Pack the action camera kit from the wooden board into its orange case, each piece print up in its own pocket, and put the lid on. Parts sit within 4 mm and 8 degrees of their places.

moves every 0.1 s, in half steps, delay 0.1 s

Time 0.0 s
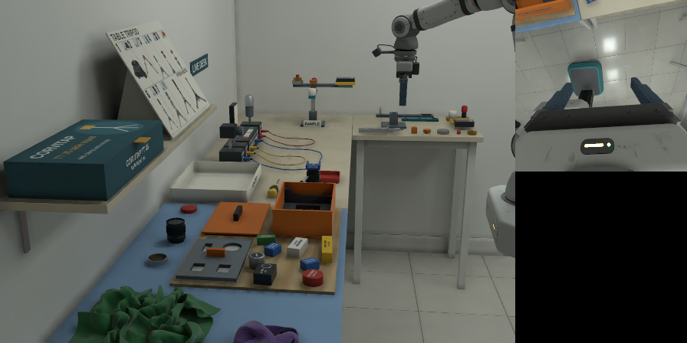C517 R611598754500600501522499598110e674515689

hold
B503500504
B510500513
B520501527
B530501544
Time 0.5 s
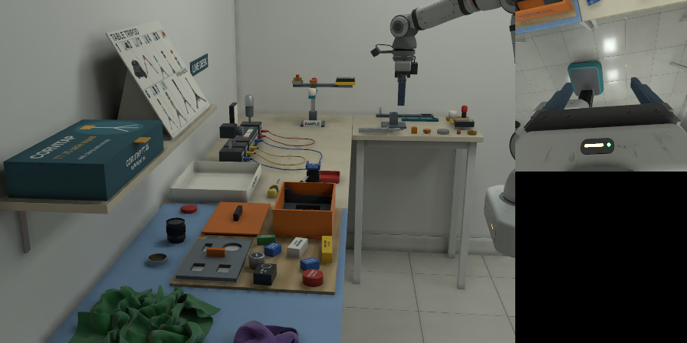C517 R608598754499600501521500598110e673515689

R496502499 B539501558
R498500499 B546502571
R497500497 B550504582
B551504587
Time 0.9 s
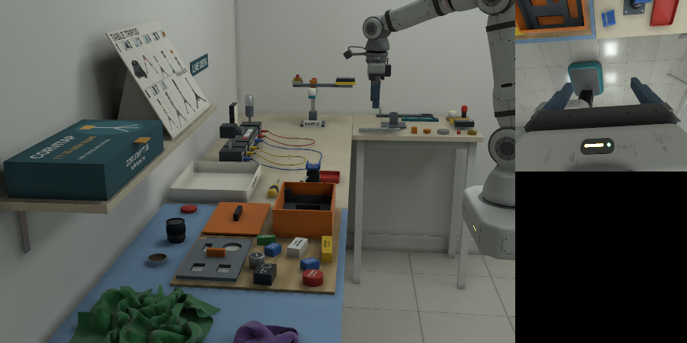C517 R584598745499600501510500600110e657515688

R500500500 B549505588
B546507582
B540508571
B531508555
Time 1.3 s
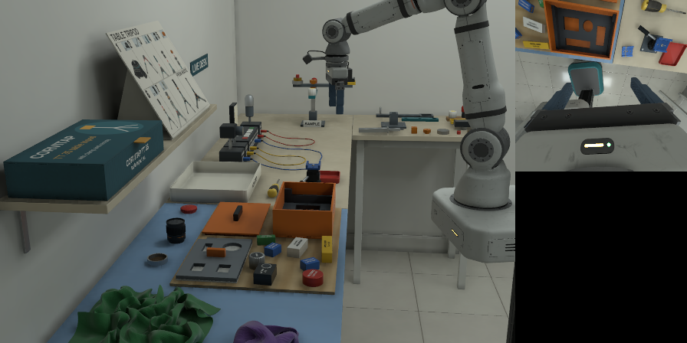C517 R551598725500600501490499600110e634515684

B521511529
R503500500 B509513505
R506498505
hold
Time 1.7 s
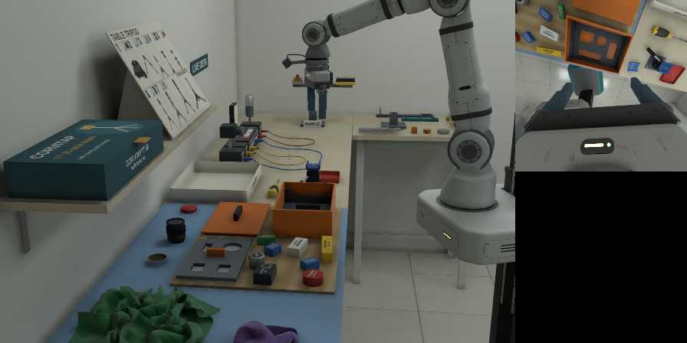C517 R540598715500600501482499598110e624515681

hold
hold
hold
hold
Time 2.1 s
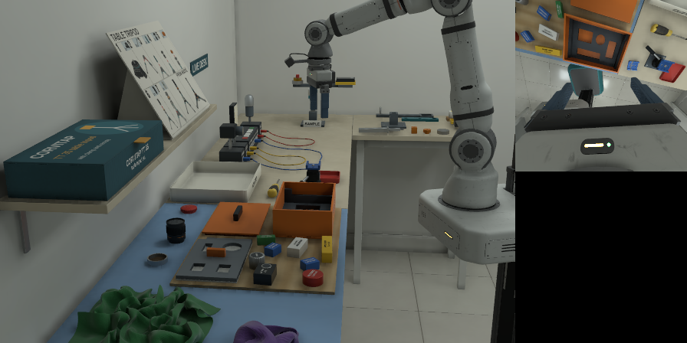C517 R542598717499600500482499598110e625515681

R500500500
hold
hold
R497498492500500500460 B500500500
R490498478500500500460
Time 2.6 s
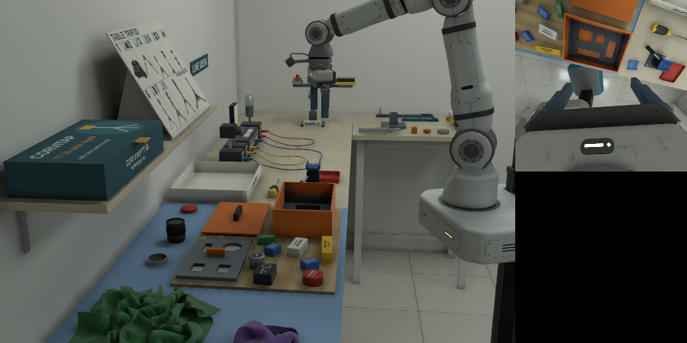C517 R542598717499600500482499598110e625515681

R486498458500498500460
R474502438500496500460
R463508418500490500463
R464508405500484500500
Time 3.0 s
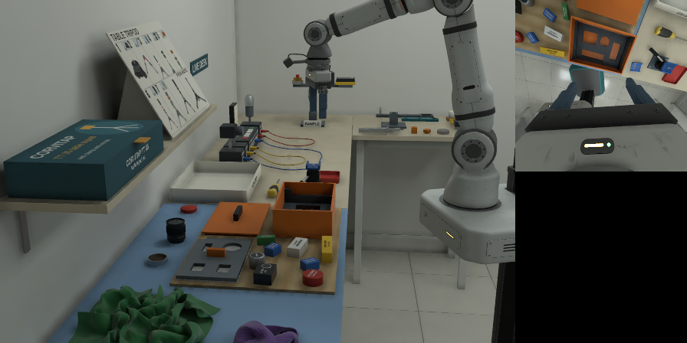C517 R539598709499600501481499598088e625515680

R462510398500478500500
R459516398498474499500
R458520399497470500500
R460524399497466500500
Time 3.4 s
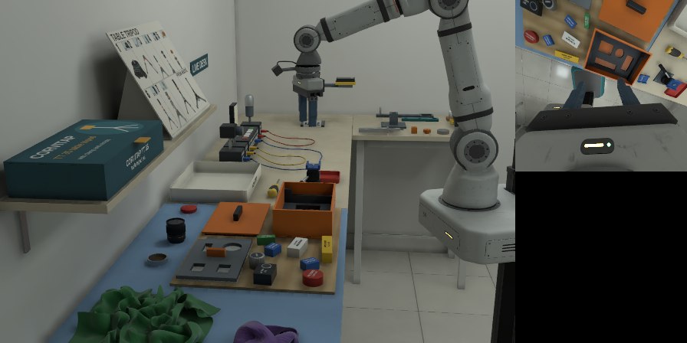C517 R530600689500600501467499595060e619516677

R460528399499466502500
R459530401499466502500
R461536402499466502500
R461540402500466500500
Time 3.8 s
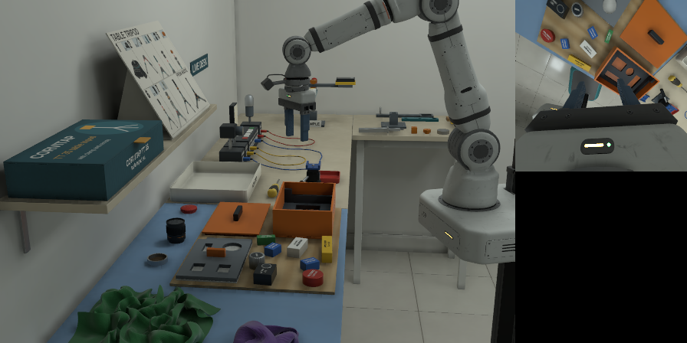C517 R522606669500600500446500584060e611519672

R461546405500466500500
R461548408497466500500
R464554410497466500500
R467560413499466502500
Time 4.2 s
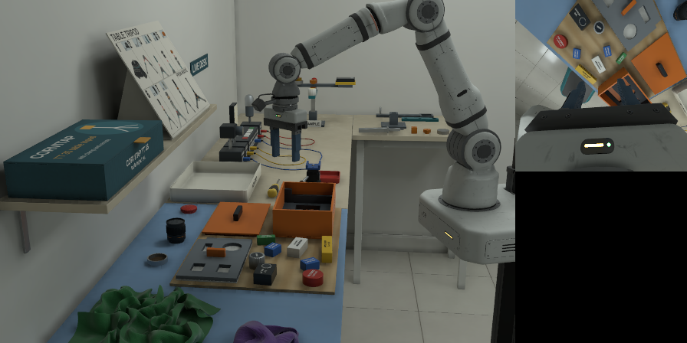C517 R513615649500600500427500569060e599524665

R467566416500466500500
R468570421500466500500
R470578428499466502500
R473584434499468502500
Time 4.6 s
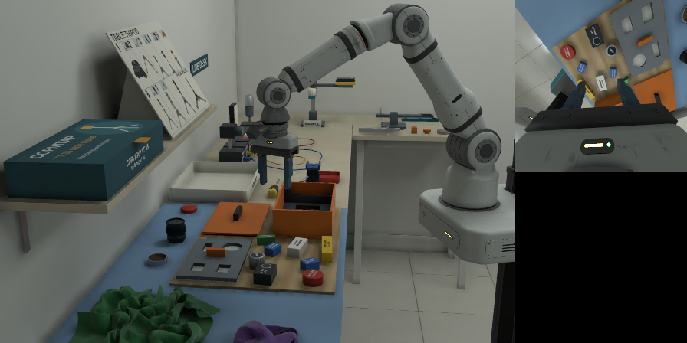C517 R506628632500600500413500549060e588532657

R476590439499470502500
R479594448499474502500
R484598460500480500500
R488594471500486500500
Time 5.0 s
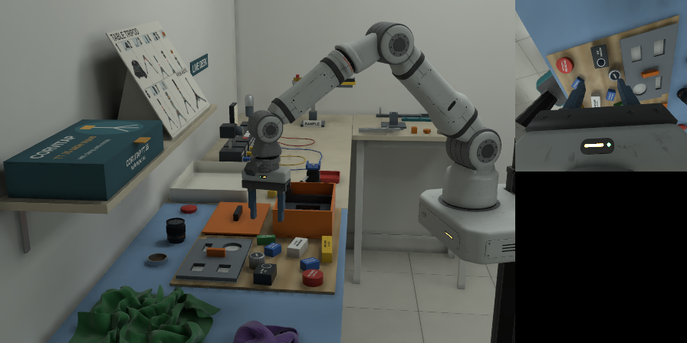C517 R501646619500600500405500530060e577542648

R493584483
R497568492499498502500
R500546497
R501528498
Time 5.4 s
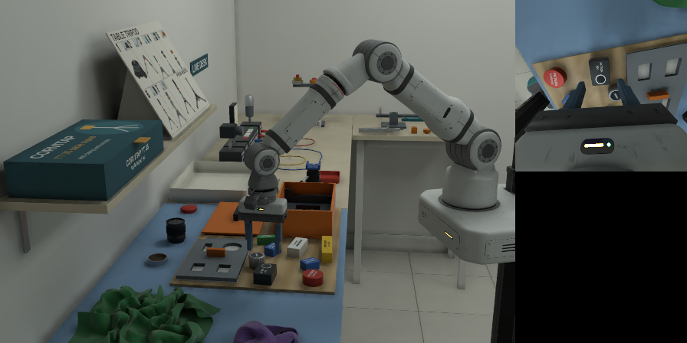C517 R499664615500600500403500524060e570551644

R500512500
R502504501
hold
hold
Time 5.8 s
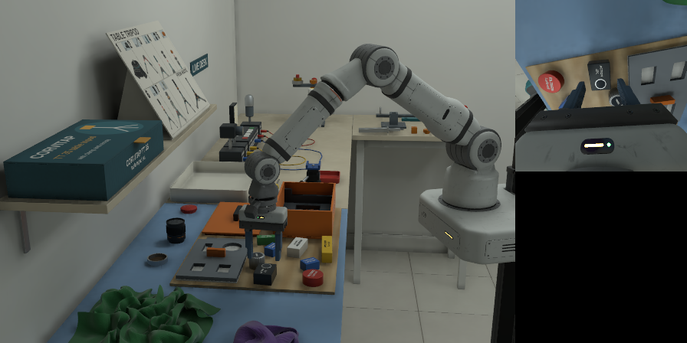C517 R499668615500600500403500524060e569553643

hold
R500504500
R501512498500498500500
R503524497
R503534497
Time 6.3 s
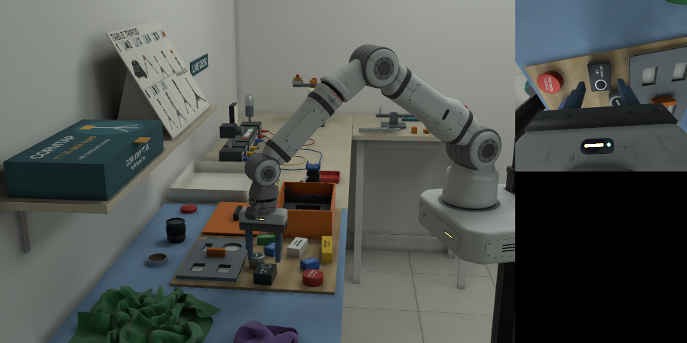C517 R499669615499600500403500523060e569554643

R501536498
R501534498
R500526500
R500516500
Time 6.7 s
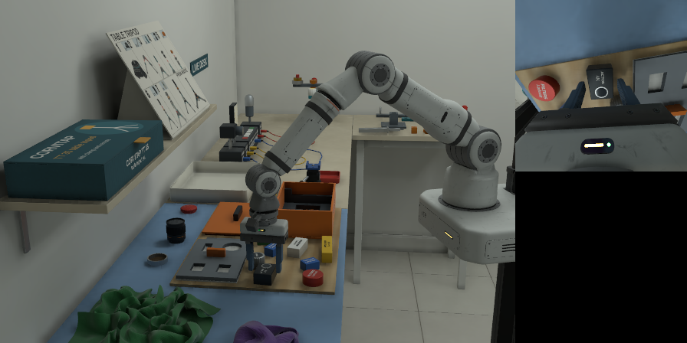C517 R500676614500600500403500523060e566557642

hold
R500502500
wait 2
R500500500500500500460
R500498500500500500460
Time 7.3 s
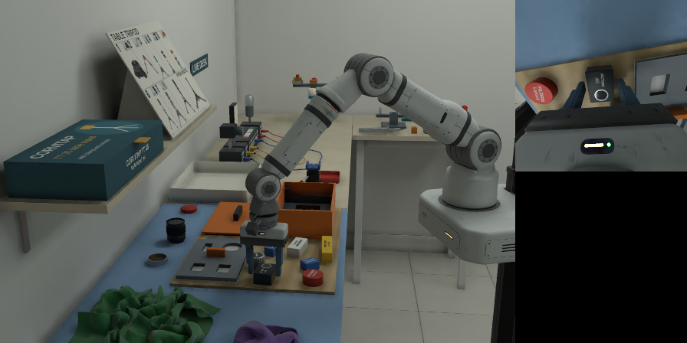C517 R499678614500600500403500523060e566559642

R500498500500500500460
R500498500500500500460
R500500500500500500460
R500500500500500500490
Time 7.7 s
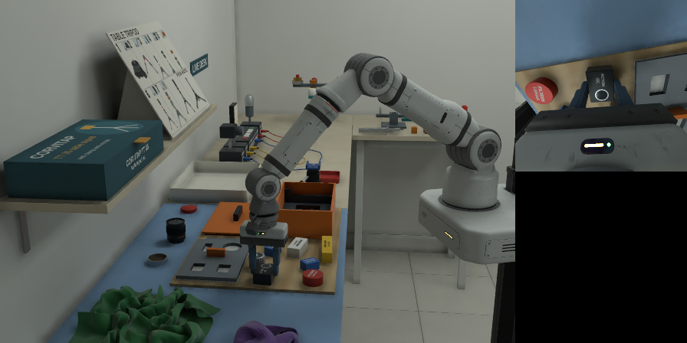C517 R499678614500600500403500523045e566559642

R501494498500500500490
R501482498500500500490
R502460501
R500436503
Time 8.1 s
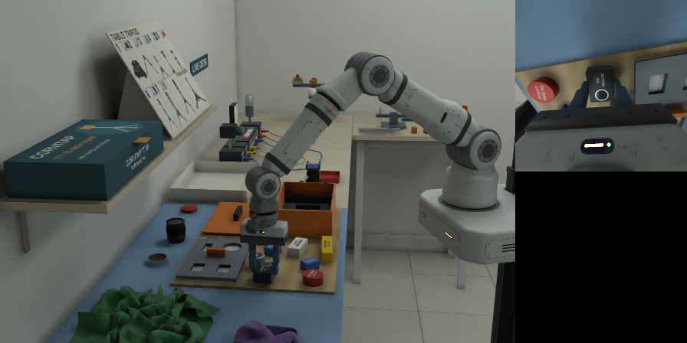C517 R499676614500600500403500523045e566558642

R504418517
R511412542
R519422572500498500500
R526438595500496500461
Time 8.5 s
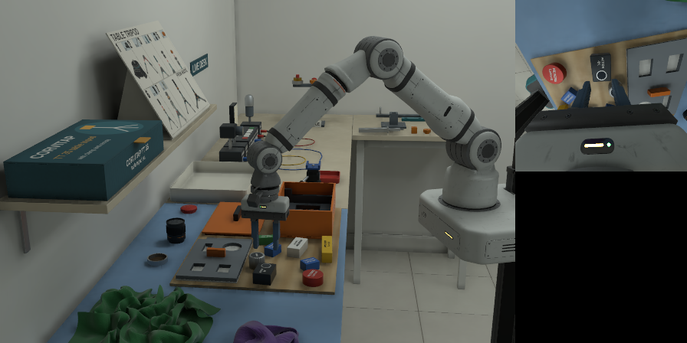C517 R501660620499600500403499523035e572549646

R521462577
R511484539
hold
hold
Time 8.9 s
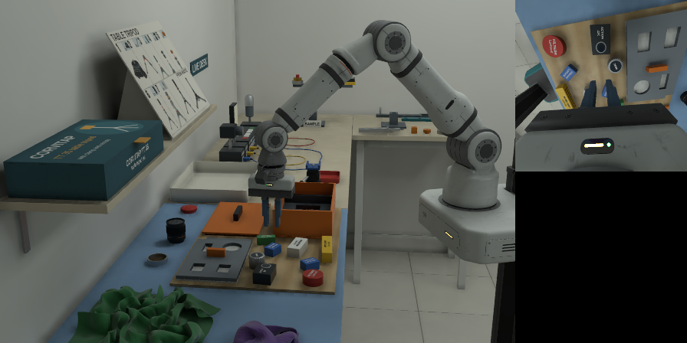C517 R505653632499600499402499521013e578540654

hold
R498498493500500500540
R496500480500500500540
R489506461500502500540
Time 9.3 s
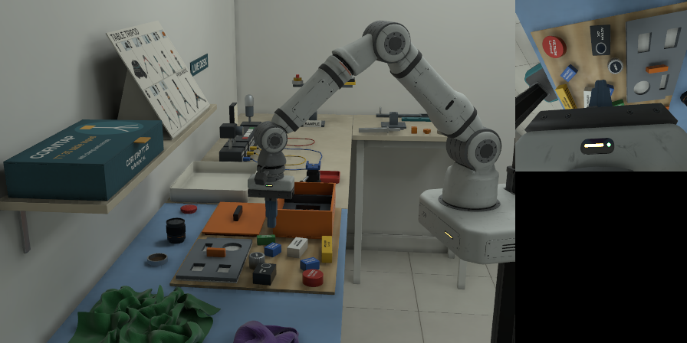C517 R504653631499600500402499521000e578540654

R485516444500502500540
R481534436500504500540
R481550436500504500538
R487556451500504500500
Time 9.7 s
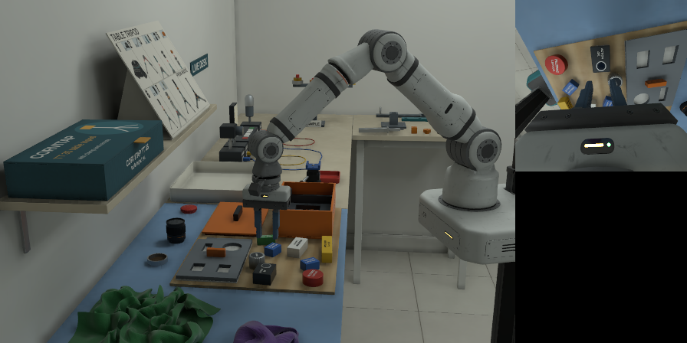C517 R501658620499600500403499523035e574545648

R492554469
R496540489
R500526497
hold
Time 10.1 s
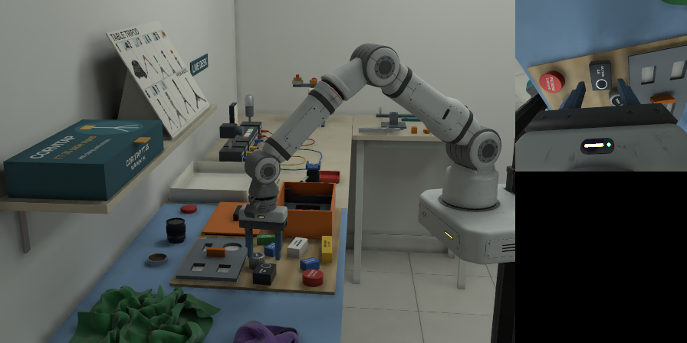C517 R499667615500600500403500524060e569553643

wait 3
R500500500
hold
hold
R500504500
R500512500
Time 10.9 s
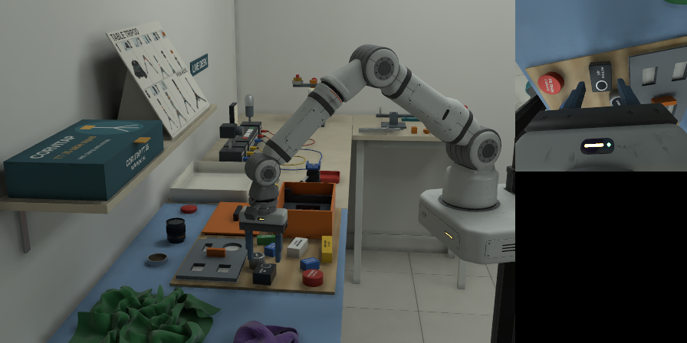C517 R499668615499600500403499524060e569554643

R500522500500502500500
R500530500
R500534500
R500532500
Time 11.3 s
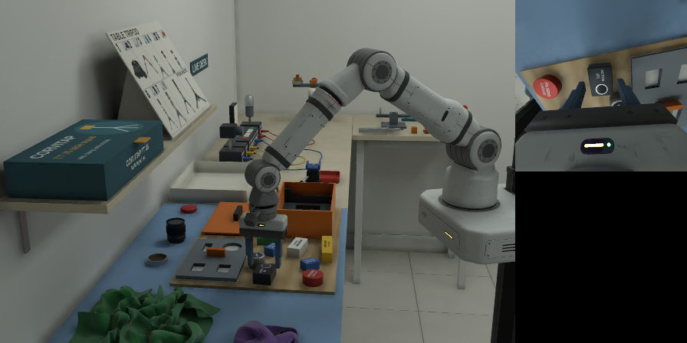C517 R499673615499600500403500525060e567556642

R500524500
R502514501
hold
hold
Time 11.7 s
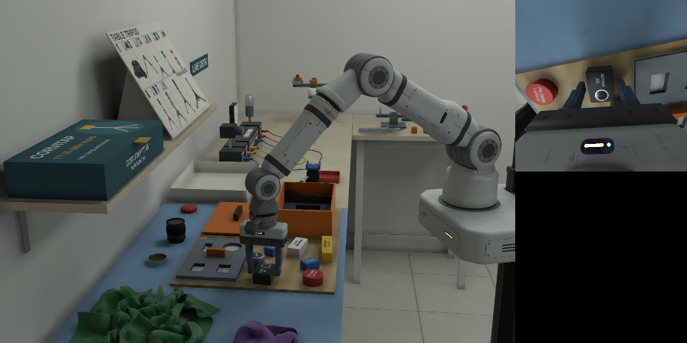C517 R499678615499600500403500525060e565559642

hold
R500500500500500500460
R500500500500500500460
R500500500500500500460
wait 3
R500500500500500500460
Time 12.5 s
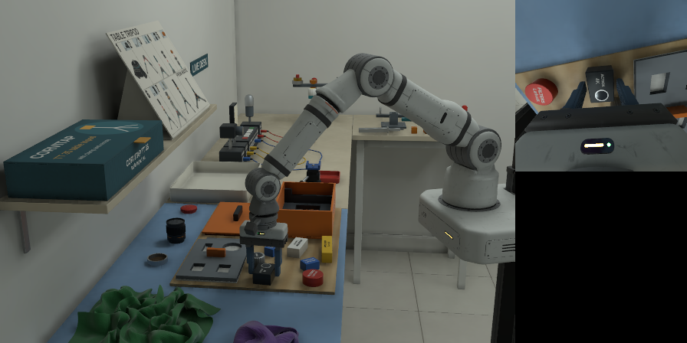C517 R499678615499600500403499525052e565559642

R500500500500500500490
R500498500500500500490
R500498500500500500490
R500492500
R500482500
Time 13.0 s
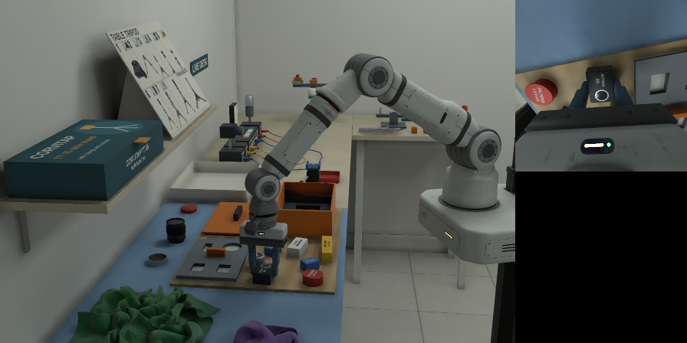C517 R499678615500600500403500525045e565559642

R502462501
R502438501
R504418517
R510410543
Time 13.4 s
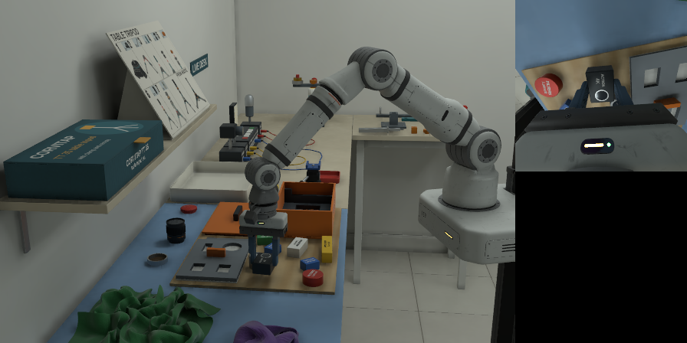C517 R499669615499600500403499525045e568555643

R519420572500498500500
R525436593500496500500
R528456604501494498500
R530470611
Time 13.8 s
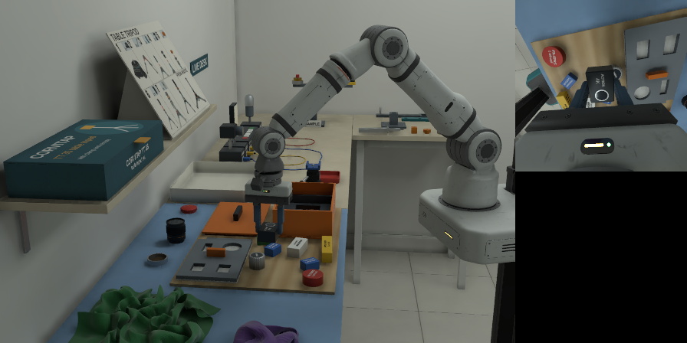C517 R503654630499600500403499523045e576543651

R531482614501496498500
R532490615500494500500
R531496614
R531498614500496500500
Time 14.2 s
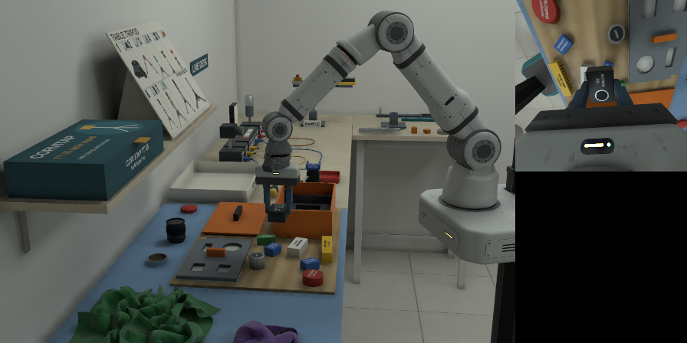C517 R510651653499600500402500520045e582535663

R529498616500494500500
R531498617
R531502614503496500500
R530510611503496500500
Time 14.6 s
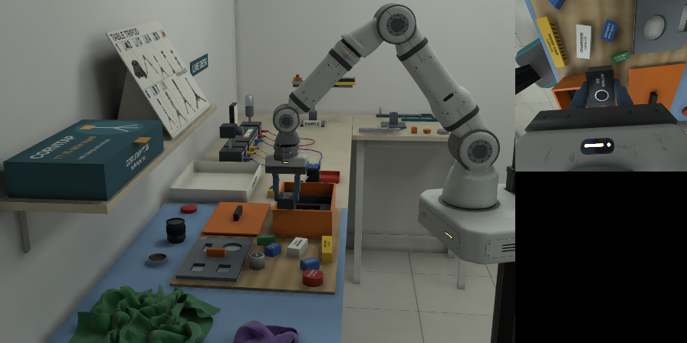C517 R516651677499600499401499517045e586531674

R527526597
R519548575500498500500
R512566547
R504572520
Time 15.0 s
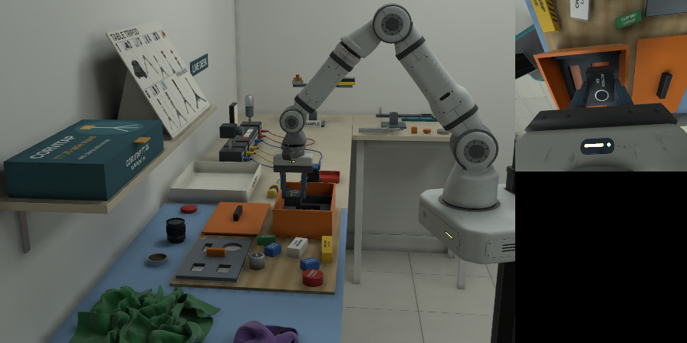C517 R521658695499600500401499515045e586531683

R502562504
R501542498
R501522498
R500508500
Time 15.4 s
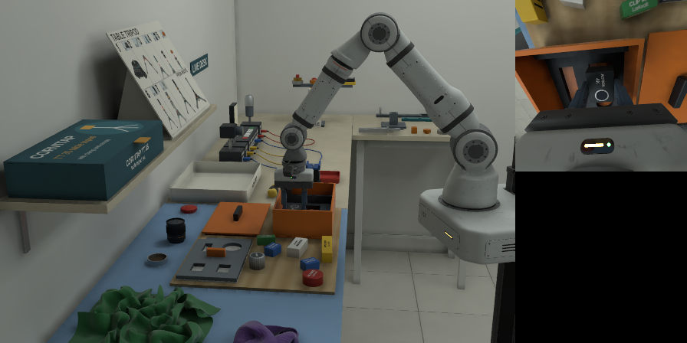C517 R522669696500600500401500515045e579537685

hold
hold
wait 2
R500504500
R500508500503500500500
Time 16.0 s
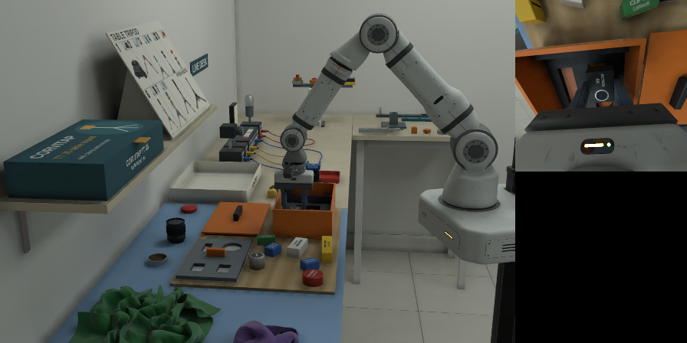C517 R522670696499600500401499515045e579538686

R500512500
R498512499
R500514500
R500514500
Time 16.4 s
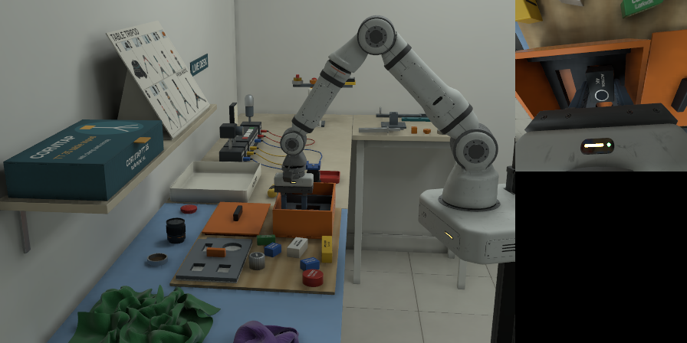C517 R521672696500600501401499515045e577539685

R501514498
R500512500
R500510500
R500506500
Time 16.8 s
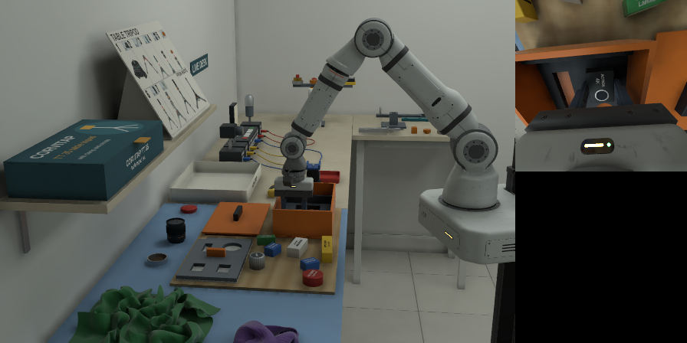C517 R521675696500600501401499515045e575541686

hold
hold
R502500501500500500510
R502500501500500500508
R500498500
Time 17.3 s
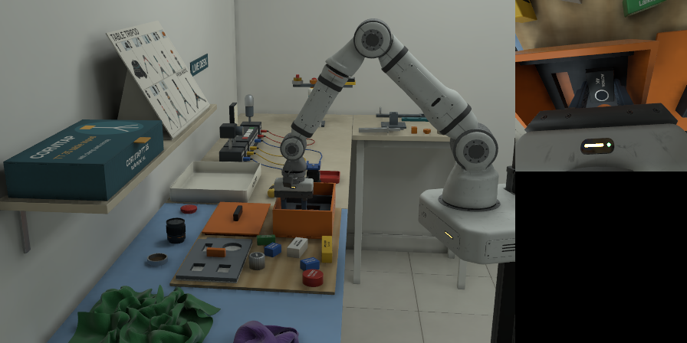C517 R522676696500600501401499515045e575541686

R500496500
R500488500
R500478500497500500500
R500458500
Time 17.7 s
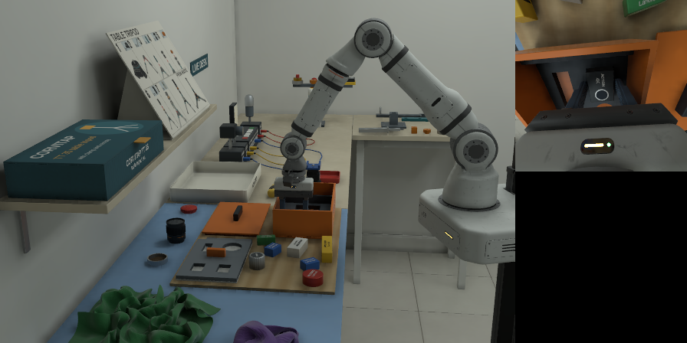C517 R522675696500600501401499515053e575541686

R503442497
R510434479
R520436459
R529448433500498500500
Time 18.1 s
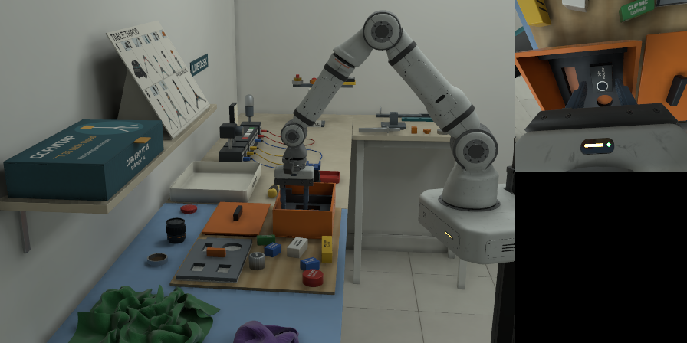C517 R522665695499600500401499515053e582535684

R539462415500496500500
R545478406
R544488403500496500500
R544500403498496499500
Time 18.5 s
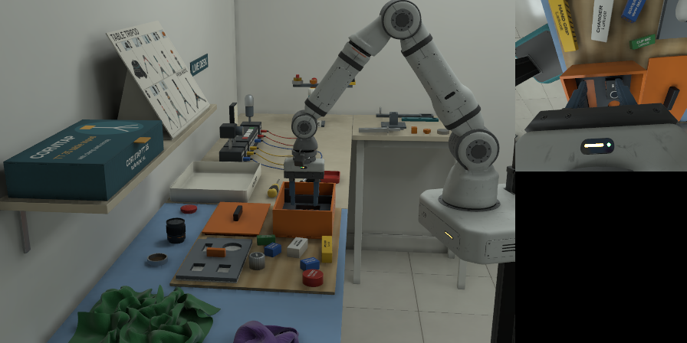C517 R529656679499600500401499513053e591528676

R543510405498496499500
R542524412498496499500
R537534421
R527542441500498500500
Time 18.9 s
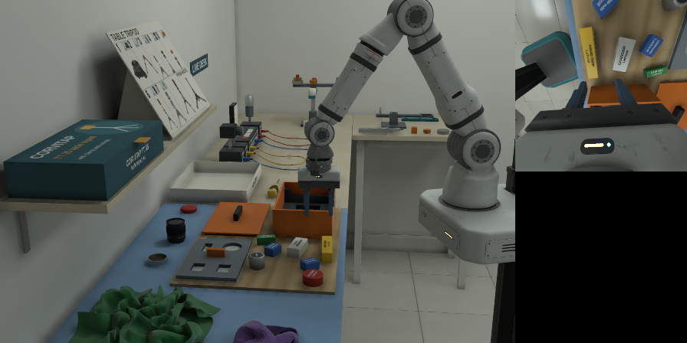C517 R538658660499600500401499510053e595526667

R516546466
R507538485
R501526496
R500512500
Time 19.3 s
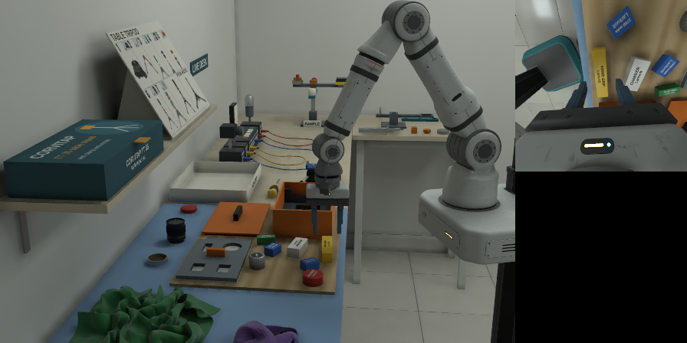C517 R542667651499600500400499509053e590529662

hold
hold
hold
hold
R500504500500500500489
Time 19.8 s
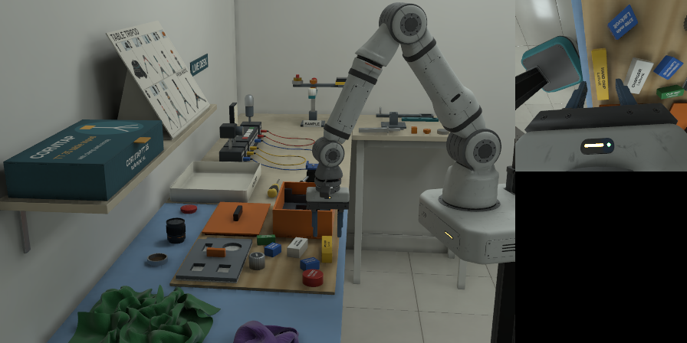C517 R542668651499600500400499509053e589530661

R500510500
R498522499
R498530499
R498534499
